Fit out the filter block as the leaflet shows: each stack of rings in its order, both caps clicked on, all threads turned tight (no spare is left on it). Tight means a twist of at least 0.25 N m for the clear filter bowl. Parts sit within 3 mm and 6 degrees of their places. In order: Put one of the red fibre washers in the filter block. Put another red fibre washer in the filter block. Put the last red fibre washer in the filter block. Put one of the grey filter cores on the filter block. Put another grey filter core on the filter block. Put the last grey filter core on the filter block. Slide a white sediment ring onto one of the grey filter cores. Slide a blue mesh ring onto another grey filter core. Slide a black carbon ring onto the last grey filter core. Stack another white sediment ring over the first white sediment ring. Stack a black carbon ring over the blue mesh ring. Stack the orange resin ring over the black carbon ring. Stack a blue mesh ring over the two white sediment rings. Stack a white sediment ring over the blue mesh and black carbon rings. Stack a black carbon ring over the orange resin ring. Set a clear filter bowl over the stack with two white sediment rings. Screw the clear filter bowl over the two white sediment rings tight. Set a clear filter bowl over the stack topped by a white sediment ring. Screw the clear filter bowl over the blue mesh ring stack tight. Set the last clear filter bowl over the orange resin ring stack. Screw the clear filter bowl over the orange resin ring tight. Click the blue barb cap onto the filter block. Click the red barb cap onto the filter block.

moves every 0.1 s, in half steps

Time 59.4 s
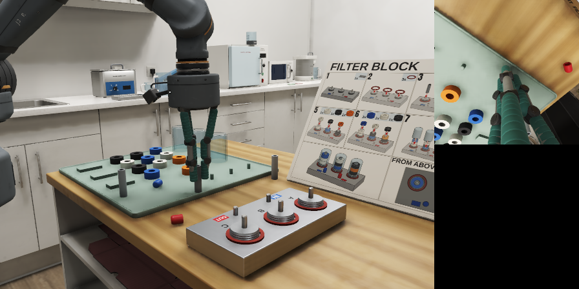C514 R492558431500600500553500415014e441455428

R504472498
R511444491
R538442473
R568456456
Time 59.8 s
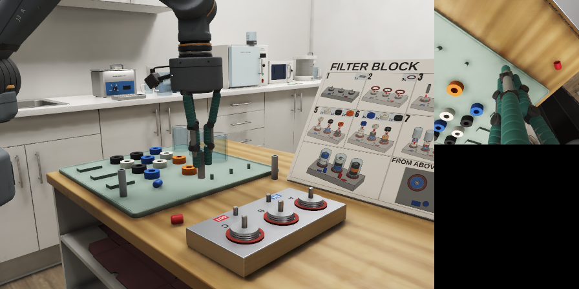C514 R495548428501600500553499415014e441452426

R588470444
R591478440
R591478440e579530465
R591478440
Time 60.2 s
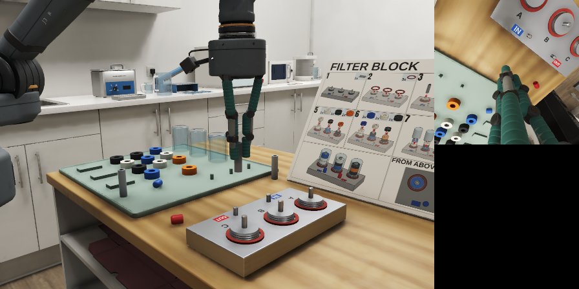C514 R515542416499600500553500415014e458456420

R591480442
R591482442
R587490442
R580500447
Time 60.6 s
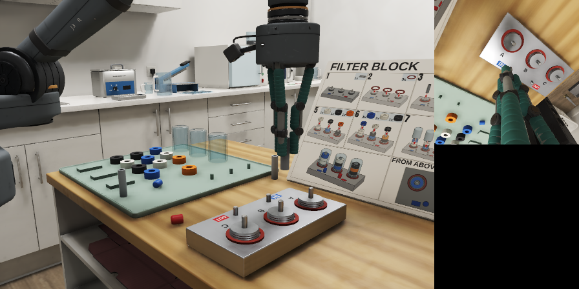C514 R534538403499600500553500415014e476463410

R553518465
R527532484
R508524497
hold
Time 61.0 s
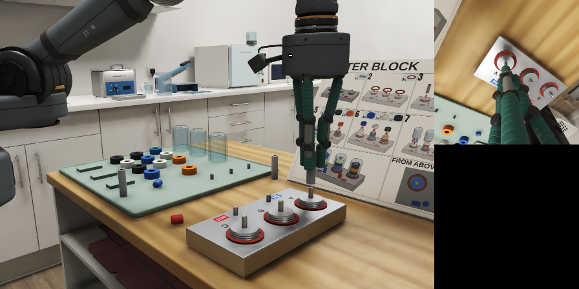C514 R541543399500600500553500415014e483468406

R500502500
hold
hold
hold
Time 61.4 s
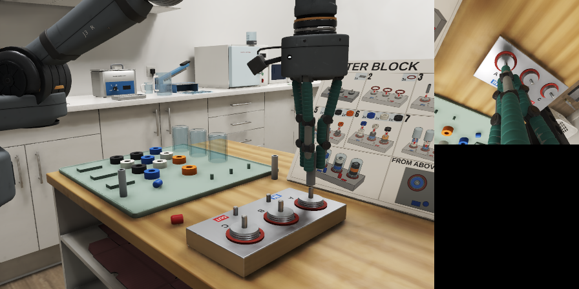C514 R541543399500600500553500415014e483468406

R500502500
R502506498
R502510498
R502510498
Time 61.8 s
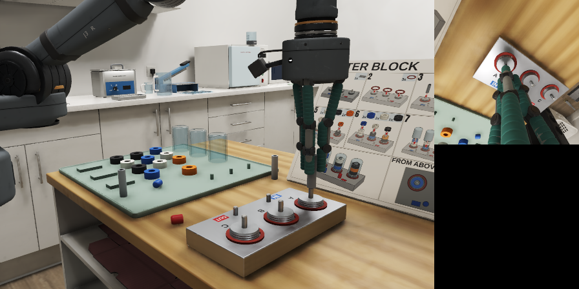C514 R542545398500600500553500415014e483468406

R500508500
R500508500
R500510500
R500510500
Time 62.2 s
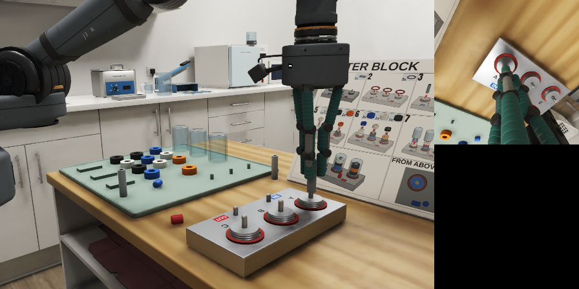C514 R542547398500600500553500415014e483469406

R500510500
R500510500
R500510500
R500508500
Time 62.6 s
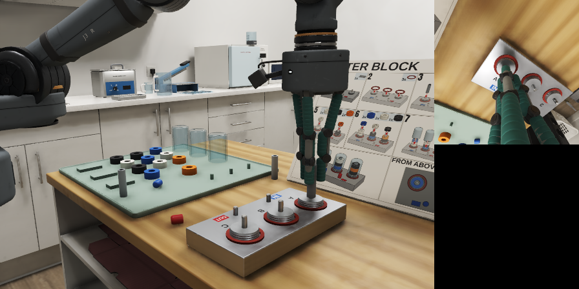C514 R542549398500600500553500415014e483470406

R500506500500500500515
hold
hold
hold
